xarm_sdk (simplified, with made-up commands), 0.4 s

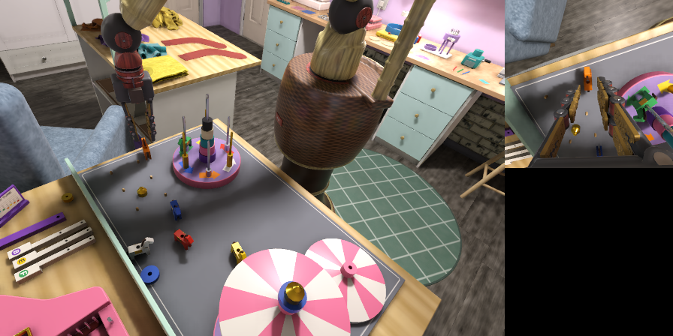R 702 91 99, -1 1 -100, -99 -16 1, 30. Camera 638 780 618, -29 -66 -70, -95 29 12
arm.set_servo_cartesian([701.9, 91.4, 99.2, 179.7, 0.6, -80.9])
arm.set_gripper_position(193)

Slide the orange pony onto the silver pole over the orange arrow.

arm.set_servo_cartesian([702.8, 91.4, 86.1, 179.7, 0.6, -80.4])
